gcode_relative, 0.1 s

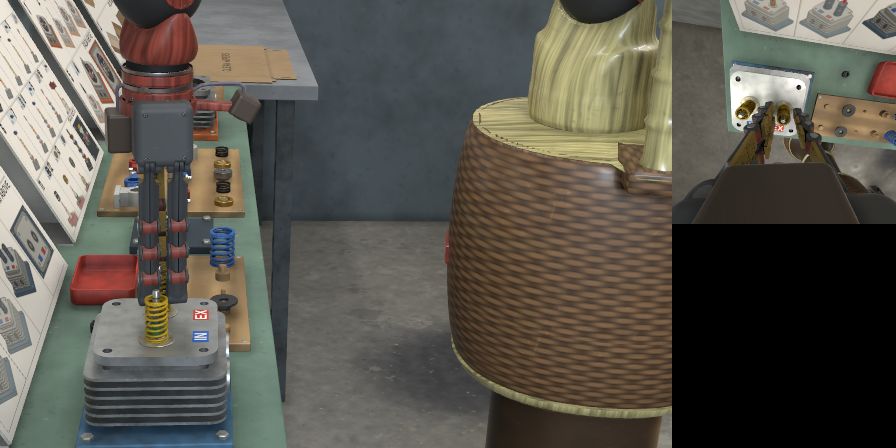R 481 456 124, 0 0 -100, 39 -92 0, 31. Camera 225 1397 534, 9 -94 -34, -99 -11 5

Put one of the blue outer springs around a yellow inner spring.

G91 G1 X0.3 Y-0.8 Z9.9 A0.4 B0.2 C0.0 S40.6
